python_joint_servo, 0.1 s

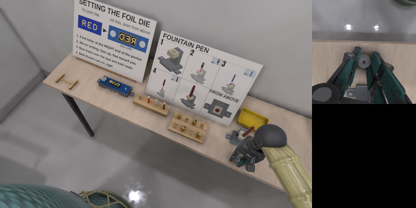R joints 109 77 69 118 93 86 -128, 607 -440 22, 0 0 -100, 20 98 0, 22. Torso joints 502. Base. Camera 244 -206 801, 47 20 -86, 46 -88 5
arm.servo_j([1.908, 1.342, 1.199, 2.055, 1.622, 1.498, -2.238])
arm.gripper.move(0.022)
torso.move(0.502)
base.move(0.000, 0.000, 0.000)

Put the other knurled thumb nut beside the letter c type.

arm.servo_j([1.920, 1.343, 1.203, 2.055, 1.632, 1.512, -2.240])
arm.gripper.move(0.000)
